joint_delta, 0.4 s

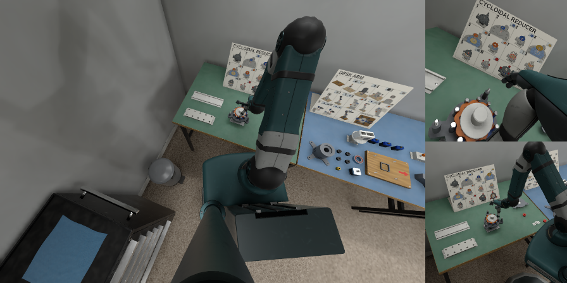R joints 13 45 130 -33 25, 518 -73 151, 13 23 -96, 84 -54 -2, 96, tips 15 -32 111, 21 124 112, 4 124 113. Torso joints 801. Base. Camera -4 169 926, 36 -2 -93, -7 -100 0

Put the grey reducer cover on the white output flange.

R574493457571284500t500504503i500495504m500496503 B500500500
